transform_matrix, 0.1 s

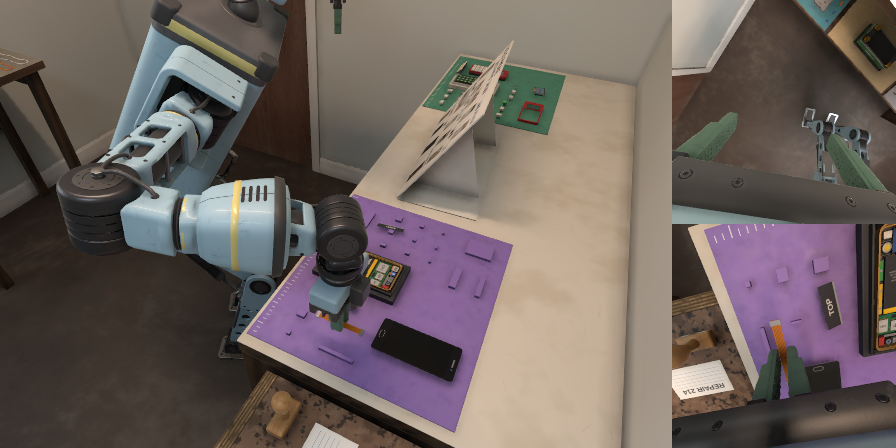R 341 -582 65, 0 -1 -100, 47 88 0, 10. L 345 429 209, 0 0 -100, 0 -100 0, 110. Base. Camera 332 -1022 689, 0 74 -68, 100 0 0
right matrix: -0.885 0.466 0.004 0.341 0.466 0.885 -0.007 -0.582 -0.006 -0.004 -1.000 0.065; gripper: 0.010
left matrix: 1.000 0.001 0.000 0.345 0.001 -1.000 0.000 0.429 0.000 0.000 -1.000 0.209; gripper: 0.110
base: 0.000 0.000 0.000

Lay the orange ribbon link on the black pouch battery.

right matrix: -0.885 0.465 0.002 0.353 0.465 0.885 -0.006 -0.530 -0.005 -0.004 -1.000 0.066; gripper: 0.009
left matrix: 1.000 0.001 0.000 0.345 0.001 -1.000 0.000 0.429 0.000 0.000 -1.000 0.208
